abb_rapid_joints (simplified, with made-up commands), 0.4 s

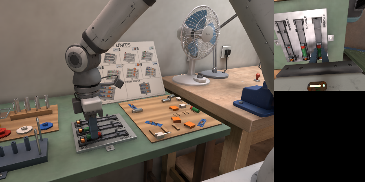R joints -50 27 107 -2 48 137, 386 384 879, 0 -3 -100, -100 -7 0, 13. Torso joints 417. Camera -95 420 1172, 89 -32 -33, -34 -94 0
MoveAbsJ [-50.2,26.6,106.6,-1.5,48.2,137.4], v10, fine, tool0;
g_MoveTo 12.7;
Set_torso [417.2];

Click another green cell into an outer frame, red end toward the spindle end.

MoveAbsJ [-49.8,27.3,108.4,-0.2,44.5,136.1], v30, fine, tool0;
g_MoveTo 0.0;
